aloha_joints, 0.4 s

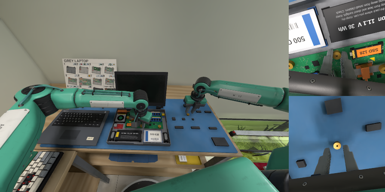R joints 100 77 -108 120 -93 81 -122, 466 -401 846, 0 0 -100, -26 -97 0, 27. L joints 89 9 -98 106 87 -82 -122, 447 -74 831, 0 -1 -100, 63 78 -1, 17. Torso joints 544. Base. Camera 137 -21 1342, 73 -17 -66, -23 -97 0
[1.556, 0.160, -1.719, 1.846, 1.514, -1.423, -2.132, 0.15, 1.737, 1.337, -1.892, 2.089, -1.620, 1.407, -2.130, 0.24, 0.544, 0.000, 0.000, 0.000]

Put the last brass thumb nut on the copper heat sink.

[1.552, 0.161, -1.709, 1.847, 1.512, -1.434, -1.780, 0.29, 1.710, 1.339, -1.856, 2.090, -1.621, 1.419, -2.131, 0.24, 0.542, 0.000, 0.000, 0.000]
